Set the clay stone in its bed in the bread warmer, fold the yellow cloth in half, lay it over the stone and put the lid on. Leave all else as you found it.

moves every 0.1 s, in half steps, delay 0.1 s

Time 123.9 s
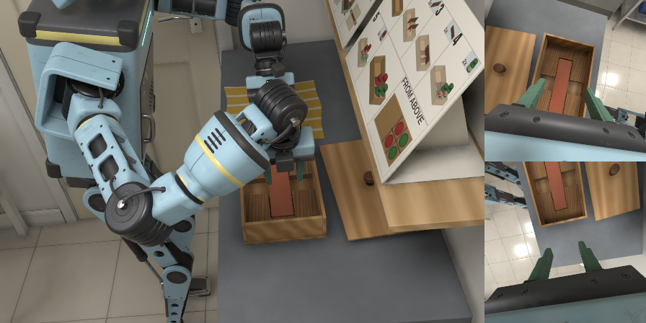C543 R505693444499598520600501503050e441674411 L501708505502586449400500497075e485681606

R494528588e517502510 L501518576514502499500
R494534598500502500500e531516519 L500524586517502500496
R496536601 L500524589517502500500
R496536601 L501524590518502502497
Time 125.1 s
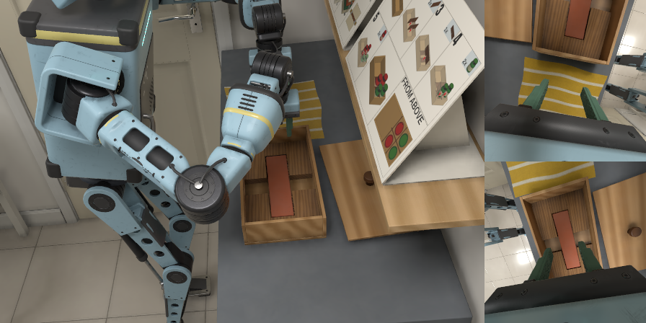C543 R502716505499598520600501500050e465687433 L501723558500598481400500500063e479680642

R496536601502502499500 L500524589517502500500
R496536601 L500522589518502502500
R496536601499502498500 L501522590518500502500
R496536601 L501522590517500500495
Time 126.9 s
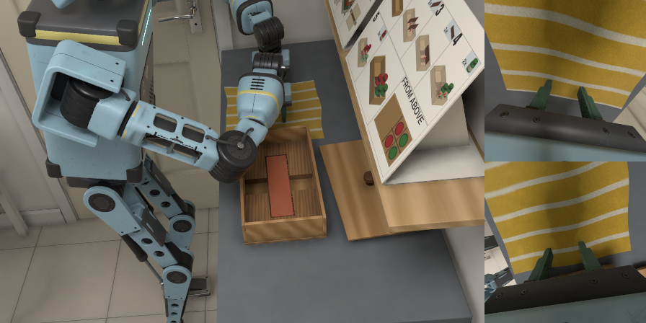C543 R500750561500598520600501496050e476705478 L502751609501599516400500504050e463684666

R499508498 L499504498500498500500
R498524497500498500500 L495514496
R496534495 L491522494500498500500
R496536495500498500500 L491524494500498500500
R498528497 L495518496
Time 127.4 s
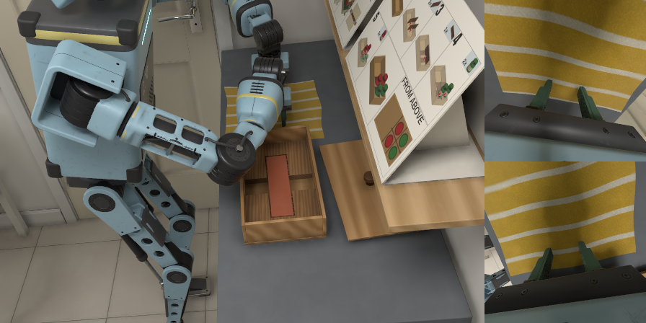C543 R500755560500598520600501497050e475707478 L501753608500599516400500503050e463685665

R499516498 L499512498
R501508502 L500510500
R500508503 L498510501
R500508503 L500510503
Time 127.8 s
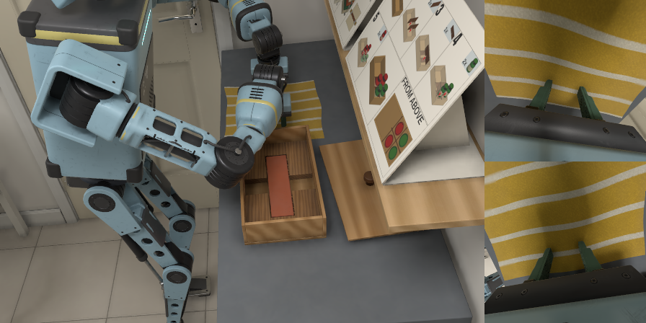C543 R500758559500598520600501498050e474708477 L500756607500599516400500502050e463687664

R500508503
R500510503 L500508503
hold
hold
hold
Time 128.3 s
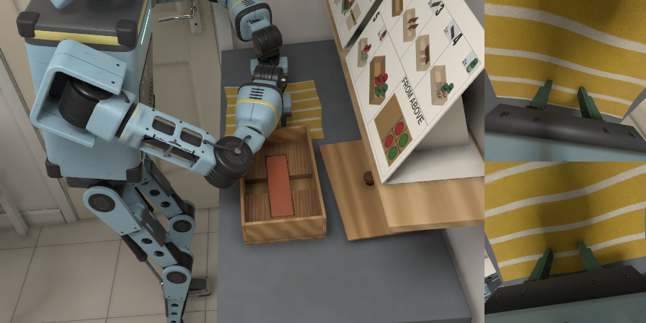C543 R500759560500598520600501498050e474708478 L500756607501599516400500502050e463687665

R500508503500500500490 L500508503500500500490
R500508500500500500490 L498508501500500500490
R502508499502500499490 L500508500500500500490
R502508496500500500490 L500508497500500500490
R503508493500500500490 L502508496500500500490
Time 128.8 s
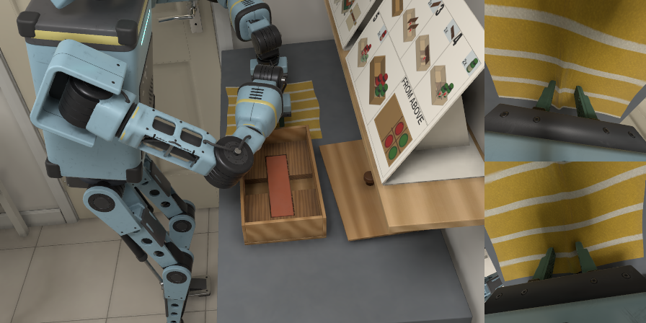C543 R499759560500598520600501498040e474709478 L500756607501599515400500502037e462687665

R503508490500500500490 L503506493500500500490
R502506489500502500490 L501504492500500500490
R502504489497502500490 L501502492500500500490
R503504490497500500491 L500502493500500500491
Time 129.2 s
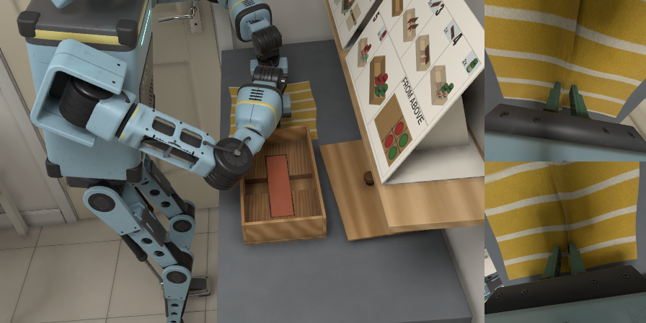C543 R499759559499598521600501499018e473709476 L500756607501599515400500502018e463687664

R501504494500500500494 L500502497500500500494
R500504497
R500504497 L500502500500500500495
hold
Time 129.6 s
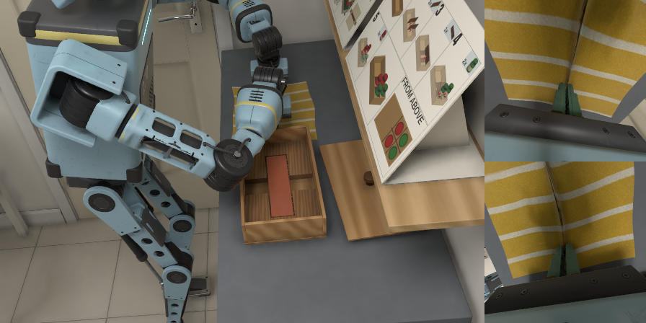C543 R499759558500598521600500498006e473709476 L500756606501599516400500502003e463687663

R501504494497500500497 L500502497
R500504493 L501502494500500500505
R501506492 L500502493
R502506489 L500502493
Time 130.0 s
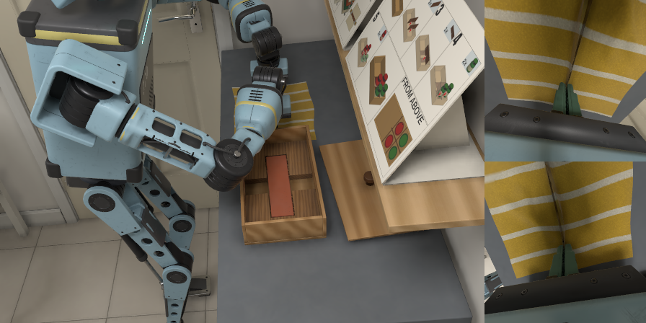C543 R499759558500598520600500498002e473709476 L500756605501599516400500502002e464687663

hold
R500504493498500501505
hold
hold
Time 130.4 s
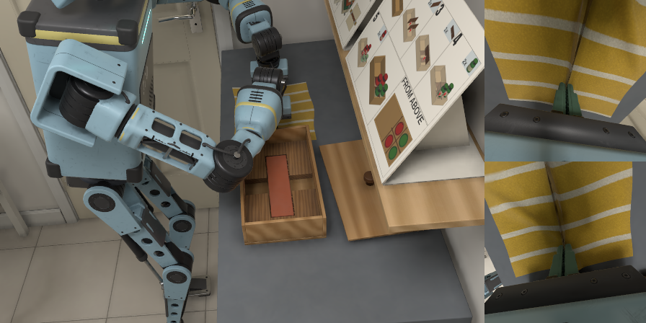C543 R499759557500598521600500498002e473709475 L500756605501599516400500502002e464687663

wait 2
R500498497 L500496500
R499490496 L502486499498500501500
R500468497 L502464499497500500500
R500444497 L500444500494500499500
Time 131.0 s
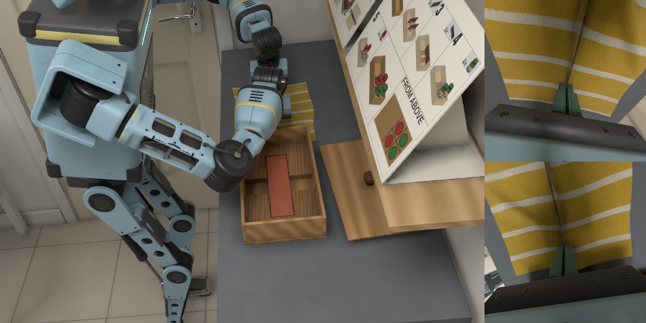C543 R499758557500598520600501499002e473709475 L500755604500599515400500502002e464687663

R499422498 L500424503491500501500
R499408498 L501410502488500501500
R499400498 L502398499487500502500
R498398497 L502394499487498502500
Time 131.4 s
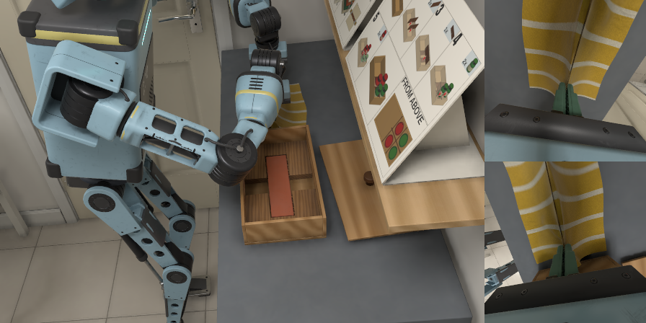C543 R499745557500598520600500498002e477703474 L500742604501599510400500502002e463681667

R496396495e526444506 L500394497488498501500e498452514
R496396491e531424495 L498396494493500500500e504450505
R498404480e528412480 L499400486496500501500
R502538506e489532505 L501502502500500500500
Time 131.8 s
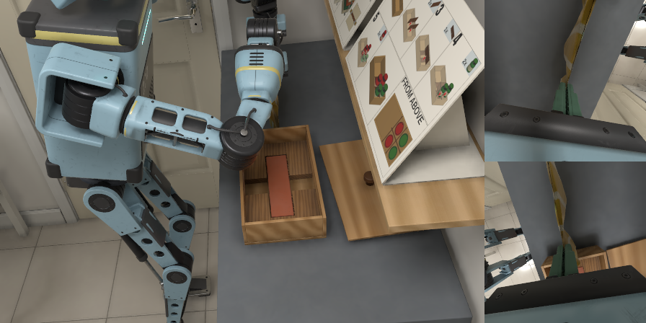C543 R499719556500598521600500498002e483690475 L500721603500600502400500502002e462673670

hold
hold
L501496502
hold
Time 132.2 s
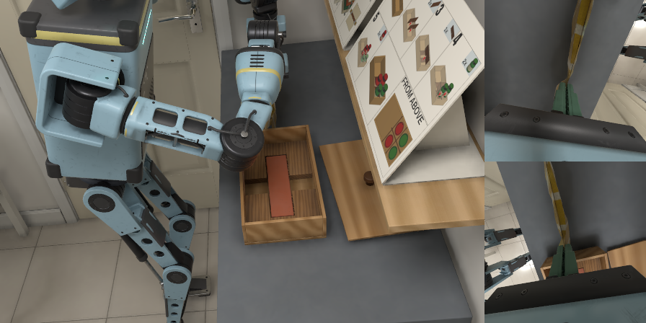C543 R500723556500598521600500498002e482694476 L500721604501600502400501502002e462673670

hold
hold
hold
hold
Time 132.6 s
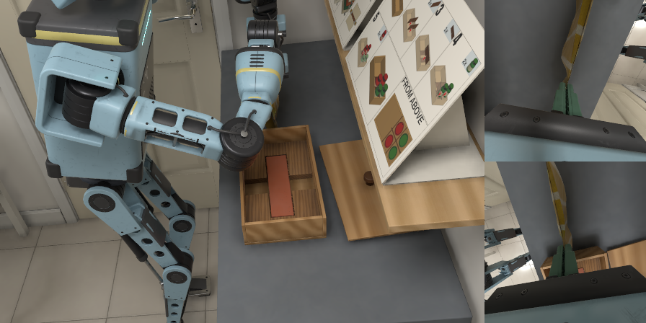C543 R499724556500598520600501498002e481694476 L500721604500600502400500502002e462673670

hold
hold
hold
hold
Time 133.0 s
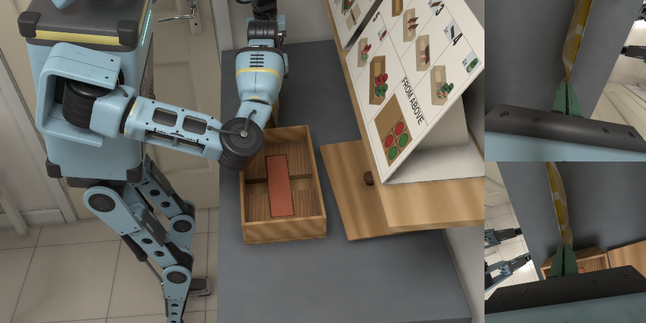C543 R499724556500598520600501498002e481694476 L500721604500600502400500502002e462673670

hold
hold
hold
hold
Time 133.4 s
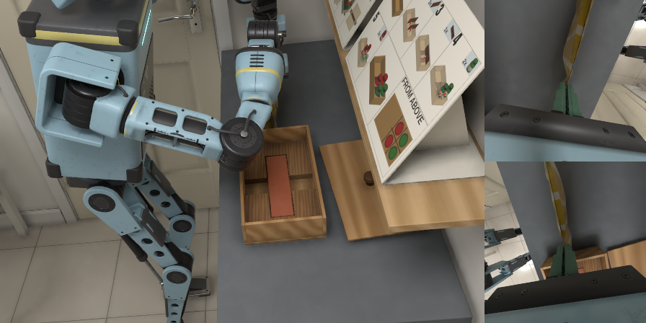C543 R499724556500598520600501498002e481694476 L500721604500600502400500502002e462673670

hold
hold
hold
hold
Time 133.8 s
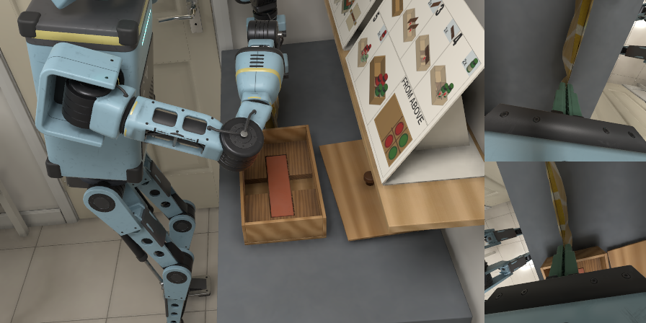C543 R499724556500598520600501498002e481694476 L500721604500600502400500502002e462673670

hold
hold
R504500499 L506500501504500499500
R512498499 L511496502510500500500
